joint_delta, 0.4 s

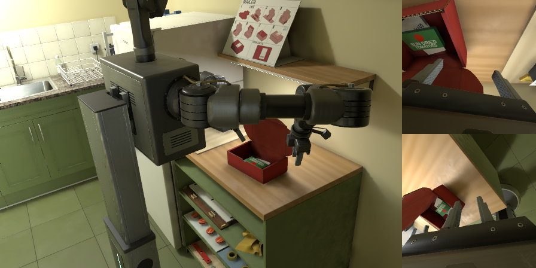R joints 87 43 -101 112 -62 -9 10, 500 -217 177, 14 25 -96, -53 -80 -28, 35. L joints 74 34 -95 109 -64 -41 136, 543 185 124, 45 -10 -89, 32 95 6, 110. Torso joints 896. Base. Camera -369 -974 843, 47 77 -43, 83 -55 -8

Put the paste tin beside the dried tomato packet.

R501499500500499501501500 L504629514426558584356500 B500500500
